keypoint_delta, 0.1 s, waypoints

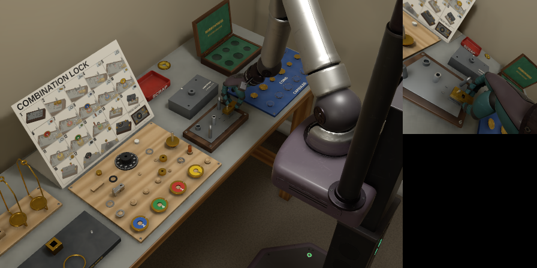R 114 1219 1347, -2 100 -3, -78 0 62, 19, tips 15 29 124, 23 62 125, 6 62 125, -10 43 56, -22 42 51. Base. Camera 1272, 0 71 70, 100 0 0

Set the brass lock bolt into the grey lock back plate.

R499507499490499510514499492t502519494i500489496m500492497r501499501l501499501 B500500500
